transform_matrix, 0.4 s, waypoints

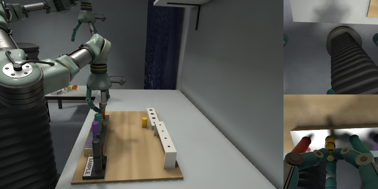R 333 -421 113, -1 1 -100, -90 -44 1, 6, tips 0 -12 145, 9 6 145, -9 6 145. L 452 -26 360, 0 0 -100, 0 -100 0, 142, tips 0 82 147, 71 -41 147, -71 -41 147. Base. Camera 76 -1011 400, 58 74 -33, 79 -61 4
right matrix: 0.437 -0.900 -0.010 0.333 -0.900 -0.437 0.006 -0.421 -0.010 0.006 -1.000 0.113; gripper: 0.006; thumb: 0.000 -0.012 0.145; index: 0.009 0.006 0.145; middle: -0.009 0.006 0.145
left matrix: 1.000 0.002 -0.003 0.452 0.002 -1.000 0.002 -0.026 -0.003 -0.002 -1.000 0.360; gripper: 0.142; thumb: 0.000 0.082 0.147; index: 0.071 -0.041 0.147; middle: -0.071 -0.041 0.147
base: 0.000 0.000 0.000

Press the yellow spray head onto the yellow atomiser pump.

right matrix: 0.437 -0.899 -0.003 0.332 -0.899 -0.437 0.010 -0.420 -0.011 -0.002 -1.000 0.114; gripper: 0.000; thumb: 0.000 -0.009 0.144; index: 0.005 0.003 0.143; middle: -0.005 0.003 0.142
left matrix: 1.000 0.002 -0.002 0.452 0.002 -1.000 0.000 -0.025 -0.002 0.000 -1.000 0.360
